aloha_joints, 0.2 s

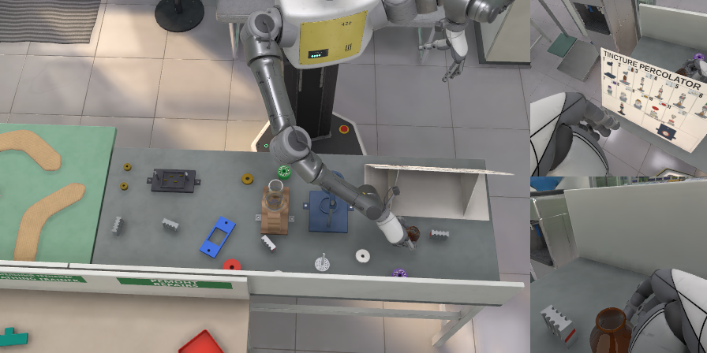R joints 77 16 -99 56 -132 15 -74, 712 146 847, -2 62 -79, 100 3 0, 32, tips 14 17 124, 17 83 124, 7 47 80, -10 43 72. L joints 97 100 -60 130 -63 96 -80, 339 260 1293, -26 -42 -87, -67 -57 48, 104, tips 9 10 133, 25 -112 135, 6 -113 135, -11 -113 131. Torso joints 794. Base. Camera 1358 -464 2812, -45 8 -89, 22 97 -2
[1.697, 1.753, -1.047, 2.273, -1.098, 1.683, -1.388, 1.00, 0.009, 0.010, 0.133, 0.025, -0.112, 0.135, 0.006, -0.113, 0.135, -0.011, -0.113, 0.131, 1.338, 0.280, -1.722, 0.973, -2.310, 0.266, -1.289, 0.31, 0.014, 0.017, 0.124, 0.017, 0.083, 0.124, 0.007, 0.047, 0.080, -0.010, 0.043, 0.072, 0.794, 0.000, 0.000, 0.000]

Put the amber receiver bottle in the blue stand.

[1.697, 1.754, -1.047, 2.273, -1.098, 1.683, -1.389, 1.00, 0.009, 0.010, 0.133, 0.025, -0.112, 0.135, 0.007, -0.113, 0.135, -0.011, -0.113, 0.131, 1.350, 0.274, -1.750, 0.959, -2.275, 0.243, -1.301, 0.27, 0.014, 0.018, 0.124, 0.017, 0.080, 0.123, 0.007, 0.047, 0.081, -0.010, 0.043, 0.072, 0.794, 0.000, 0.000, 0.000]
